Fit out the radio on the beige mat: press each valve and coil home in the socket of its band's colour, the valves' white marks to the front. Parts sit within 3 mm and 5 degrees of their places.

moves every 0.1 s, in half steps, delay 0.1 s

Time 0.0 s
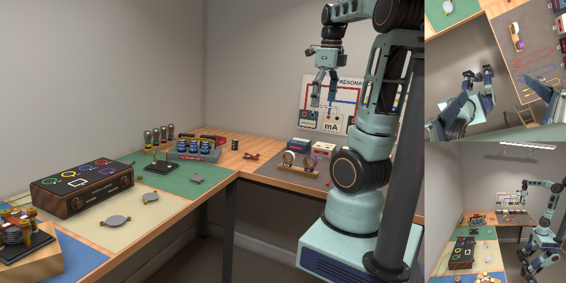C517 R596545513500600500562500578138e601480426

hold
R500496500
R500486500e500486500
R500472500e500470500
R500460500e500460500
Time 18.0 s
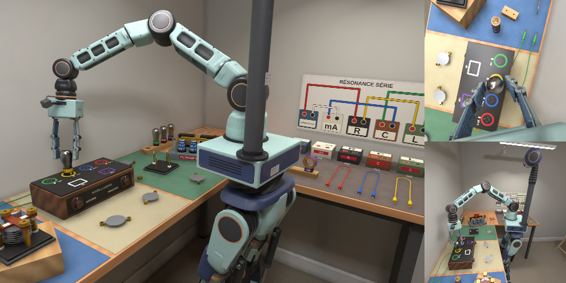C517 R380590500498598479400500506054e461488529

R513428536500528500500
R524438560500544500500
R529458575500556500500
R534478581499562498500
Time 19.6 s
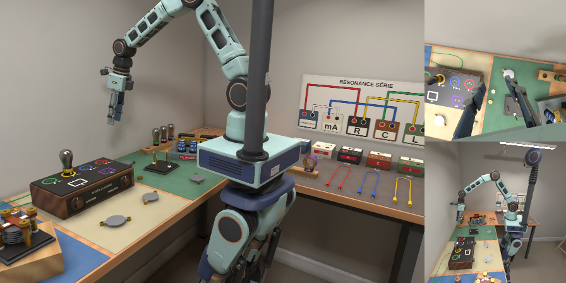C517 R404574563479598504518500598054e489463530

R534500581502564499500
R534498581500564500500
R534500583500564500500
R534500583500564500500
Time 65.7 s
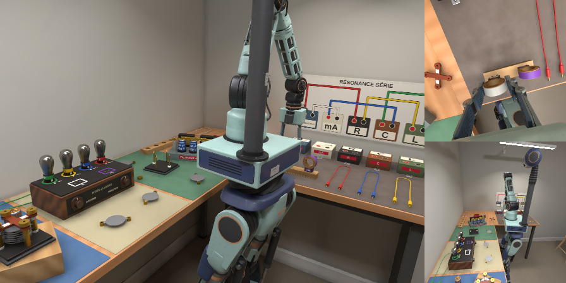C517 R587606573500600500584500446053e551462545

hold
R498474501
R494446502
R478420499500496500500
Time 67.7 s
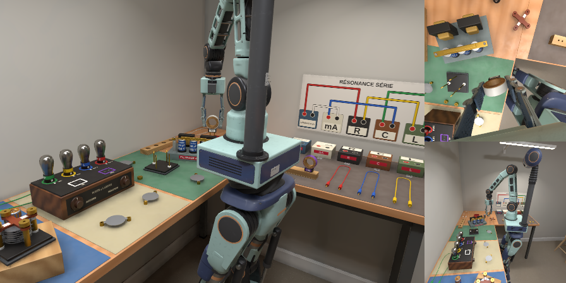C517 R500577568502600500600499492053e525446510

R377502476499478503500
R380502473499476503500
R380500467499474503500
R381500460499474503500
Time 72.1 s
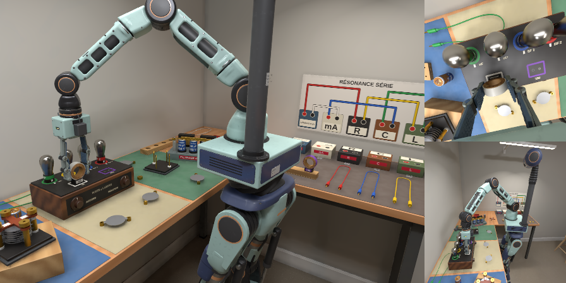C517 R395600483499600500552500586054e463478504

R501528502
R501520502
R501512502
R501502502
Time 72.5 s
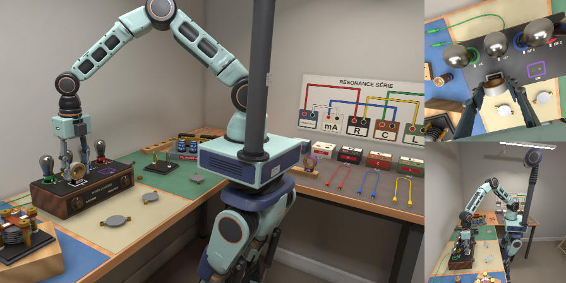C517 R395600483499600500552501586053e463478505

R501496502
R501494502
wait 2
R500498500500500500500
hold
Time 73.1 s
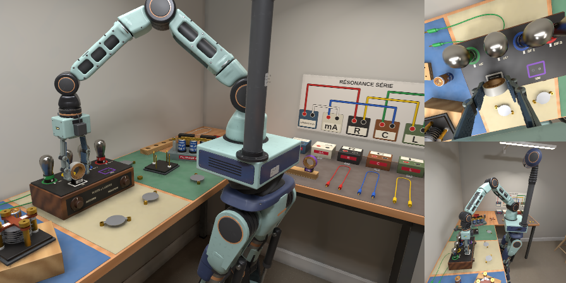C517 R395600483499600500552501586053e463477505

hold
hold
R502500499500500500515
hold
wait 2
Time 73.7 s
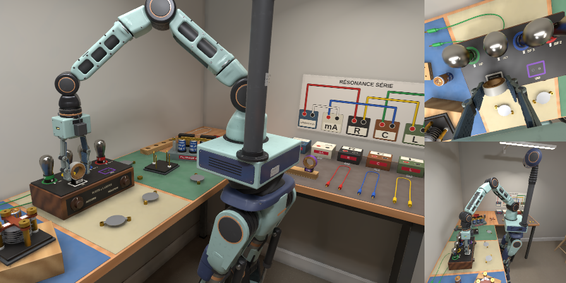C517 R395600483499600500552501586060e463477505

R500500500
hold
hold
R501500502501500497500e501498474
Re502494453
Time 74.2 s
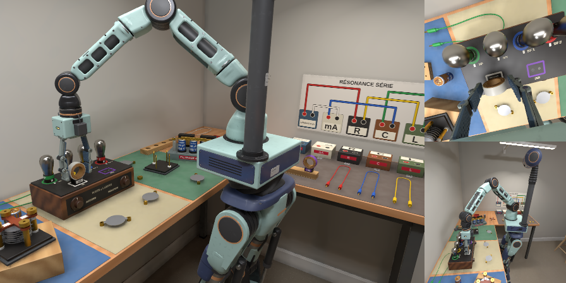C517 R395600484500600500552500586069e463477505

Re503494450
R498500501e504494452
Re504496452
Re506498451
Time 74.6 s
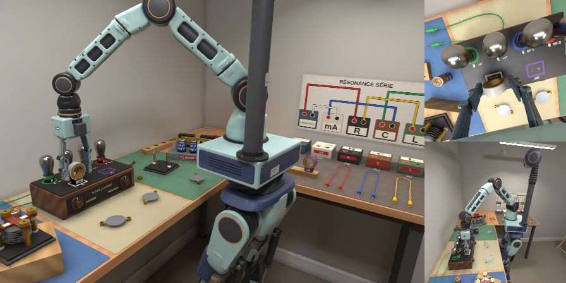C517 R395600484501600500552500586069e464476495

Re506502451
R501490502e507498461
R501466502e516484486
R501436502
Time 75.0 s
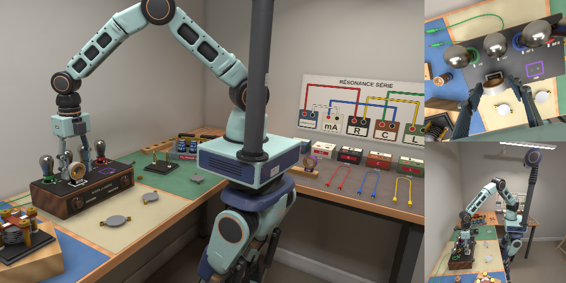C517 R395598483501600500552500586069e465476485

R504408505500502500500
R510394511500504500500
R521386529500508500500
R536396547500514500500
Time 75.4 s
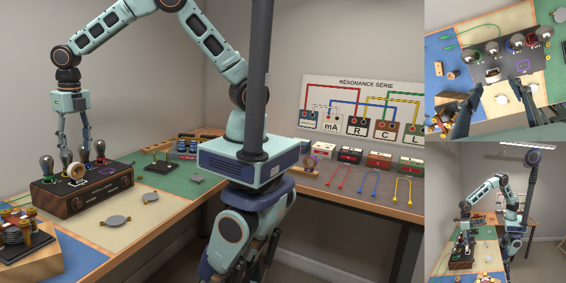C517 R397578485500600500553500585069e473468487

R552412566499520498500
R564440579499524498500
R571464591501528497500
R578482598501528497500
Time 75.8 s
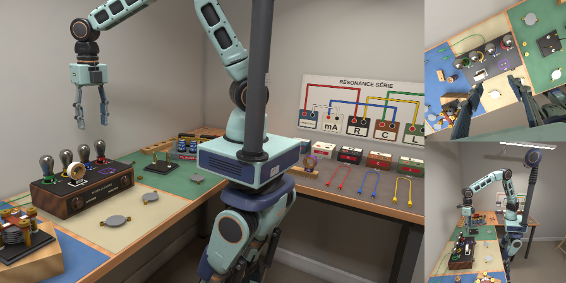C517 R406562498499600499564501577069e487457492

R577496596499528498500
R580500599500530500500
R581500596502530499500
R586500592501530497500
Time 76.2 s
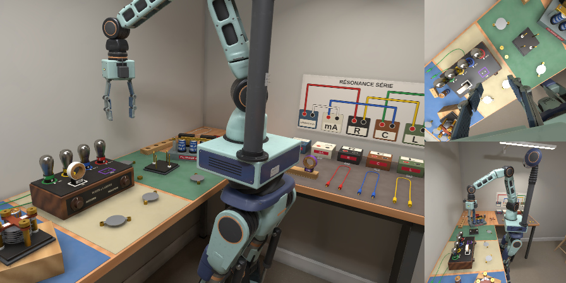C517 R425559522499600499581501559069e500451498

R592500586501530497500
R599500579501528497500
R602500570502528499500
R607500561500528500500
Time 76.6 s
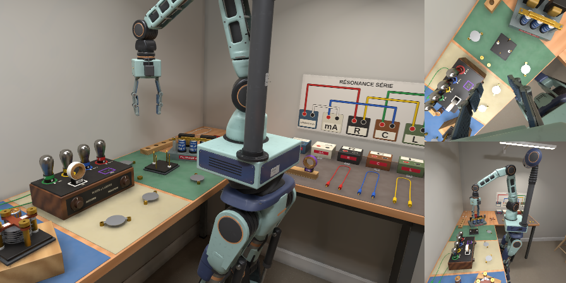C517 R443559538500600500591500542069e511448502

R611500554499526498500
R615500548501526497500
R619500540501526497500
R618500534501524497500
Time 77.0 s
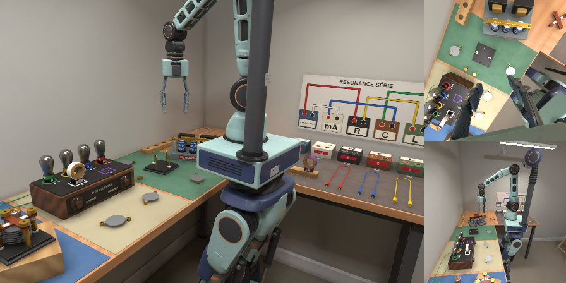C517 R470559552499600500598501520069e526446502

R623500528501522497500
R623500524499522498500e579506482
R626500519499522498500
R622500514501522497500
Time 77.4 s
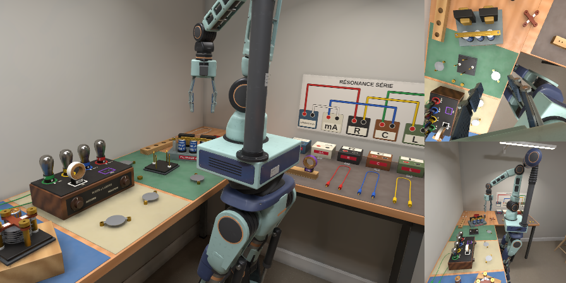C517 R497559558499600499600501503069e543446499

R623498511501522497500
R624498508501520496500
R623500505501518496500
R624500502501518497500e538516459
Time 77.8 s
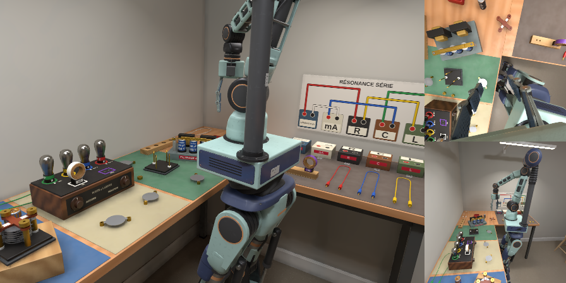C517 R524559561499600500599501487069e557449491

R625498500499518498500e531514463
R626498501499520496500e519512470
R626498501501520496500
R626498501501518496500
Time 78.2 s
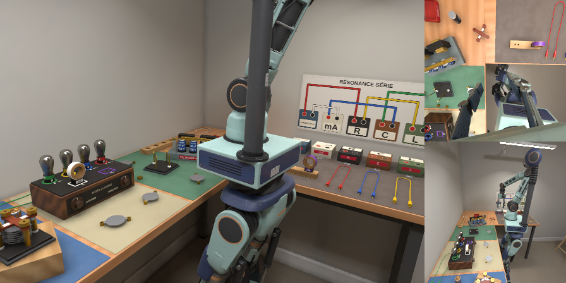C517 R547559561498600499597501475069e564453483

R628498501501518496500
R628500503501518496500e506500506
R628506503501520496500e516502515
R626520501499518496500e528508524
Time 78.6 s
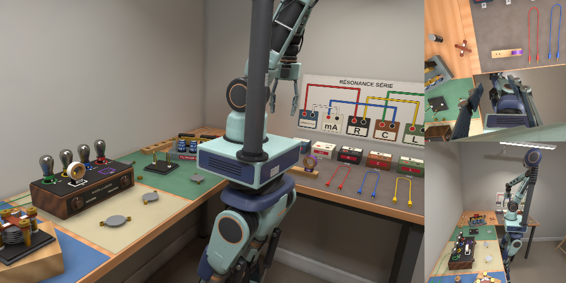C517 R578560561499600500592501460069e567454481

R615542501499516496500e546518528
R603566501501514496500e571534521
R580590503501512497500e578544523
R558606502501510497500e574548529
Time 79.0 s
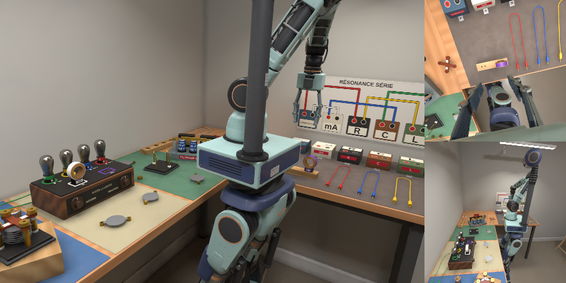C517 R601571560499600499586501449069e578459485

R534606505
R517598505
R508572504
R503548503
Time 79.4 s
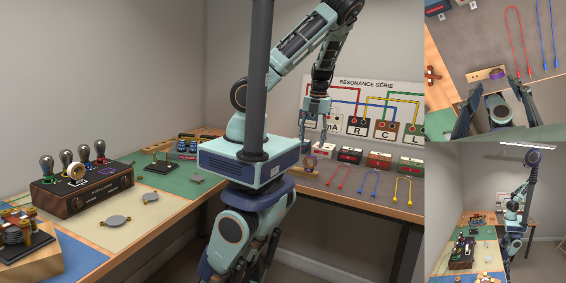C517 R607594561499600499584501446069e593470492

R501522502
hold
hold
hold
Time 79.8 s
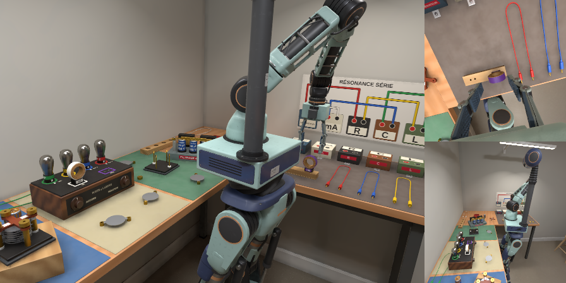C517 R607598561500600500584500446069e596472494

hold
R506516498
R508532497500502500500
R506542498
R502544499
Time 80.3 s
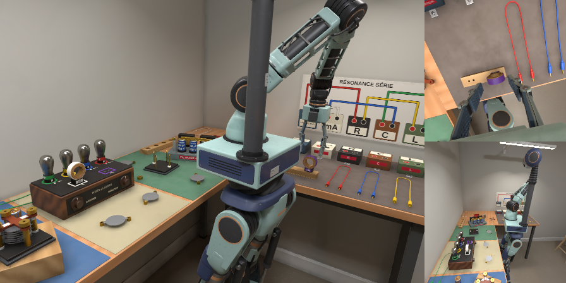C517 R608602561500600500584500446069e598474495

R501544497
R500542500
R500534500
R498526501
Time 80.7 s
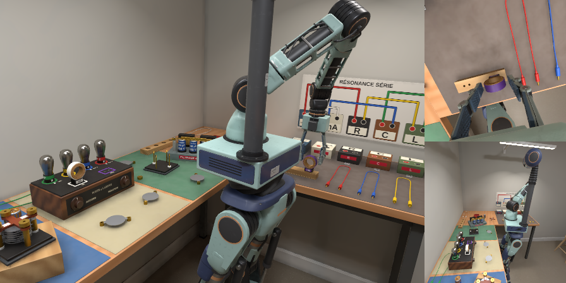C517 R609611560500600500584500446069e602479498

R499516498
R500506500
hold
R500500500500500500473
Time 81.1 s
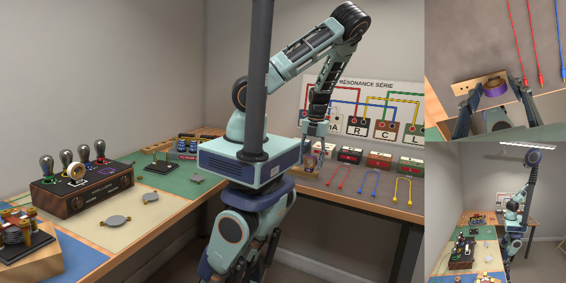C517 R609615560500600500584500446069e604481500

hold
hold
hold
hold
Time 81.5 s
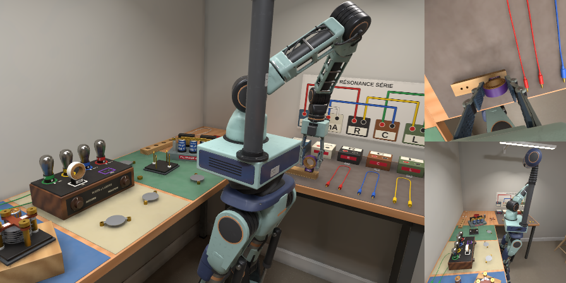C517 R609615560500600500584500446054e604481500

hold
R500498500
R500490500
R500482500
